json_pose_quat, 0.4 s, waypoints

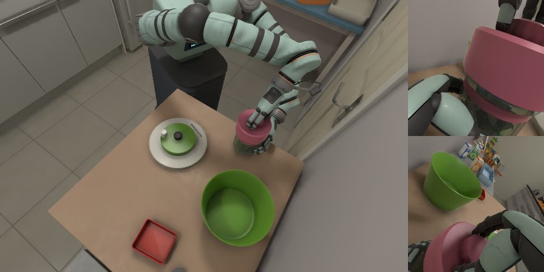R 616 -112 168, 0 -1 -100, 14 -99 2, 52, tips 13 8 105, 18 72 106, 4 74 105. L 613 -108 49, -30 -85 -42, -94 34 -2, 81, tips 17 9 103, 15 -89 102, 2 -89 106. Base. Camera 811 -493 687, -39 33 -86, 54 84 8
{"right": {"position": [0.616, -0.112, 0.168], "rotation": [0.008, 0.998, 0.069, 0.000], "gripper": 0.052, "thumb": [0.013, 0.008, 0.105], "index": [0.018, 0.072, 0.106], "middle": [0.004, 0.074, 0.105]}, "left": {"position": [0.613, -0.108, 0.049], "rotation": [0.434, 0.480, -0.694, 0.315], "gripper": 0.081, "thumb": [0.017, 0.009, 0.103], "index": [0.015, -0.089, 0.102], "middle": [0.002, -0.089, 0.106]}, "base": [0.000, 0.000, 0.000]}

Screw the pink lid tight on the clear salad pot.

{"right": {"position": [0.615, -0.111, 0.169], "rotation": [0.005, 0.987, 0.160, -0.001], "gripper": 0.063, "thumb": [0.013, 0.000, 0.104], "index": [0.018, 0.075, 0.105], "middle": [0.003, 0.077, 0.105]}, "left": {"position": [0.613, -0.109, 0.051], "rotation": [0.437, 0.484, -0.691, 0.310], "gripper": 0.070, "thumb": [0.017, -0.015, 0.105], "index": [0.015, -0.069, 0.105], "middle": [0.003, -0.068, 0.106]}}
